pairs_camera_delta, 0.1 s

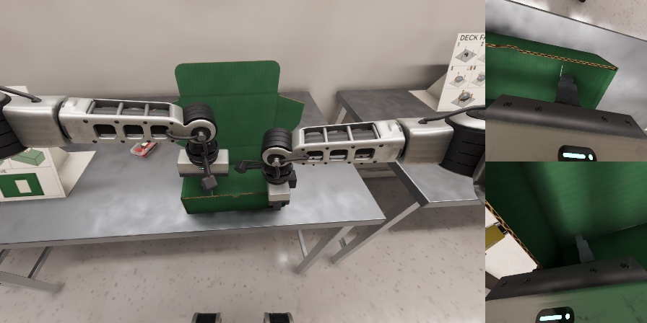R 93 107 527, 12 65 75, 0 -76 65, 36. L -94 68 506, -6 67 74, -100 0 -9, 0. Base. Head 0 48. Camera 479, 0 -67 -74

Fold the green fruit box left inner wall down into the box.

R: position x=+2 y=+8 z=+8 rotation rx=-1.5 ry=+0.4 rz=+0.1 grip=-2 | L: position x=-12 y=+15 z=+18 rotation rx=+0.0 ry=-1.9 rz=+1.7
